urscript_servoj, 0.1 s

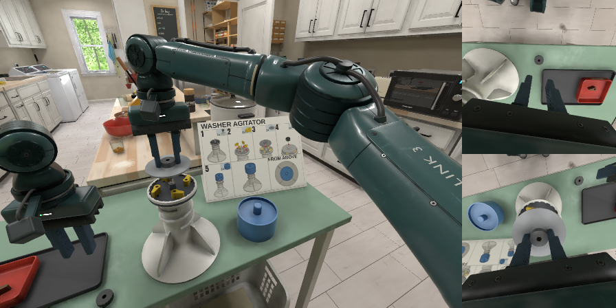R joints 114 0 -97 54 114 -99 44, 521 21 287, -1 0 -100, -17 99 1, 31. L joints 121 45 -115 111 109 -81 57, 419 193 178, -1 1 -100, 4 100 1, 27. Torso joints 375. Base. Camera 118 -22 501, 86 -22 -47, -25 -97 0
servoj([1.9859, -0.0004, -1.6938, 0.9383, 1.9880, -1.7201, 0.7731]) # right
rq_move(184) # right
servoj([2.1042, 0.7909, -2.0117, 1.9373, 1.9048, -1.4150, 0.9952]) # left
rq_move(193) # left
set_torso([0.375])
set_base([0.000, 0.000, 0.0000])

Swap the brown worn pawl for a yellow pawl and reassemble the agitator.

servoj([1.9773, 0.0037, -1.6945, 0.9507, 1.9822, -1.7098, 0.7794]) # right
rq_move(254) # right
servoj([2.0078, 0.7922, -2.0716, 1.9665, 1.7962, -1.3049, 1.0773]) # left
set_base([0.000, 0.000, 0.0001])
